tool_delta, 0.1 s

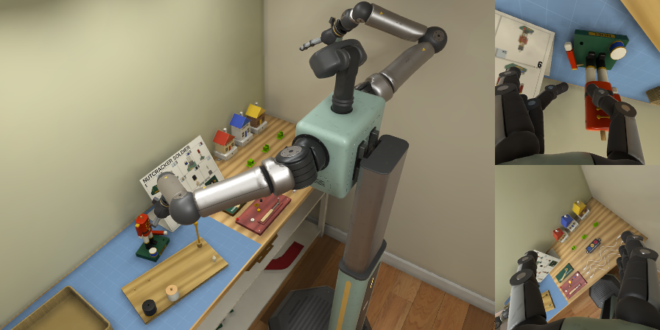R 283 737 1665, -43 77 47, 90 36 24, 126, tips 0 -75 145, 23 74 147, 0 74 147, -23 74 147. L -424 1220 1125, -43 89 17, -33 2 -94, 28, tips 0 23 145, 23 -88 140, 0 -22 147, -23 -89 139. Base. Camera 1366, -2 64 77, 100 4 0

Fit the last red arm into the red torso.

R500500500 L500500500500500500501t500501500i500488491m500500500r500490493 B500500500
